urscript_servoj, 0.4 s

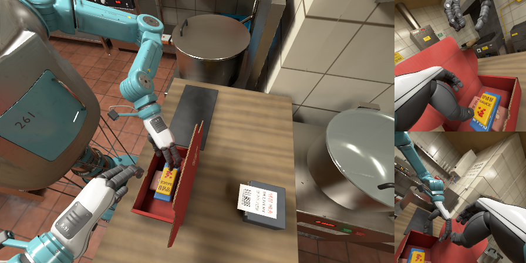R joints 49 61 -42 118 111 -40 -32, 438 -127 277, 14 57 -81, 36 74 57, 30, tips 16 28 123, 21 70 124, 4 75 125. L joints 67 33 -80 116 32 -53 61, 462 -13 152, 10 -32 -94, -82 51 -25, 55, tips 15 -11 124, 22 -82 125, 4 -81 125. Torso joints 364. Camera 605 -188 649, -12 50 -85, 97 23 -1
servoj([0.8497, 1.0654, -0.7255, 2.0617, 1.9439, -0.6986, -0.5556]) # right
rq_move(176) # right
set_thumb([0.016, 0.028, 0.123]) # right
set_index([0.021, 0.070, 0.124]) # right
set_middle([0.004, 0.075, 0.125]) # right
servoj([1.1662, 0.5802, -1.3887, 2.0258, 0.5500, -0.9326, 1.0688]) # left
rq_move(108) # left
set_thumb([0.015, -0.011, 0.124]) # left
set_index([0.022, -0.082, 0.125]) # left
set_middle([0.004, -0.081, 0.125]) # left
set_torso([0.364])

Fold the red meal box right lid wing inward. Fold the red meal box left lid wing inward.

servoj([0.9138, 0.9459, -0.6943, 1.8923, 2.0237, -1.0523, -1.0731]) # right
rq_move(145) # right
set_thumb([0.015, 0.019, 0.124]) # right
set_index([0.021, 0.075, 0.125]) # right
set_middle([0.004, 0.076, 0.125]) # right
servoj([1.4447, 0.7271, -1.6227, 1.9594, 1.0375, -0.4880, 0.3986]) # left
rq_move(107) # left
set_thumb([0.014, -0.012, 0.124]) # left
set_middle([0.004, -0.082, 0.125]) # left
